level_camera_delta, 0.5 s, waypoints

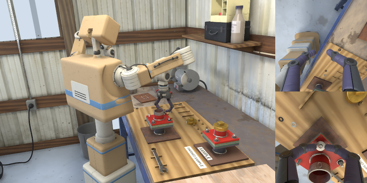R 127 606 1385, 0 100 0, 83 0 -55, 18, tips 0 -19 130, 0 16 131. L -224 498 1740, 0 100 0, 75 0 67, 27, tips 0 22 146, 0 -21 147. Base. Camera 740, -2 32 95, 100 7 0

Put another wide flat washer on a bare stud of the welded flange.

R500514500500500500484t500505498i500491496 L500500500500500500499t500500499i500499500 B500500500
